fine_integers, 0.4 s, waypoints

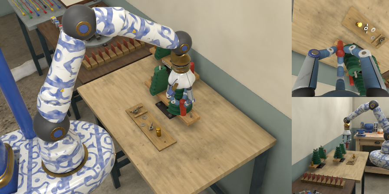R 506 85 165, 0 0 -100, -36 93 0, 19, tips 0 -18 146, 15 9 146, -14 8 146. Base. Camera 257 -822 1040, 10 74 -67, 97 -21 -10
50571,8479,16510,-5709,30870,-27,1882,0,-1830,14575,1539,853,14594,-1416,815,14584,0,0,0

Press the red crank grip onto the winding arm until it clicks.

53921,9879,19064,-5714,30828,-1,358,0,-387,13882,-294,-143,13511,424,-228,13499,-4,6,-1
